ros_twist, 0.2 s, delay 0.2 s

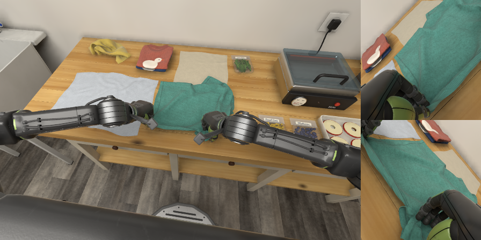R 426 -51 869, 1 0 -100, 90 43 0, 35, tips 15 22 124, 21 72 125, 4 72 125, -13 73 121, -27 74 109. L 432 181 879, 0 -1 -100, -98 21 0, 0, tips 16 -44 125, 21 -56 127, 4 -46 125, -12 -47 122, -28 -49 110. Base. Head 8 56. Camera 106 10 1427, 55 8 -83, 14 -99 0

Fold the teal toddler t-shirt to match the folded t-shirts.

right_twist: {linear: {x: -0.013, y: -0.008, z: 0.104}, angular: {x: 0.00, y: 0.00, z: 0.00}}
right_gripper: {position: 0.035}
right_thumb: {thumb_x: 0.000, thumb_y: 0.000, thumb_z: 0.000}
right_index: {index_x: 0.000, index_y: 0.000, index_z: 0.000}
right_middle: {middle_x: 0.000, middle_y: 0.000, middle_z: 0.000}
right_ring: {ring_x: 0.000, ring_y: 0.000, ring_z: 0.000}
right_little: {little_x: 0.000, little_y: 0.000, little_z: 0.000}
left_twist: {linear: {x: 0.000, y: 0.000, z: 0.000}, angular: {x: 0.00, y: 0.00, z: 0.00}}
left_gripper: {position: 0.000}
left_thumb: {thumb_x: 0.000, thumb_y: 0.000, thumb_z: 0.000}
left_index: {index_x: 0.000, index_y: 0.000, index_z: 0.000}
left_middle: {middle_x: 0.000, middle_y: 0.000, middle_z: 0.000}
left_ring: {ring_x: 0.000, ring_y: 0.000, ring_z: 0.000}
left_little: {little_x: 0.000, little_y: 0.000, little_z: 0.000}
cmd_vel: {linear: {x: 0.000, y: 0.000}, angular: {z: 0.00}}
head: {pan: 0.00, tilt: 0.00}
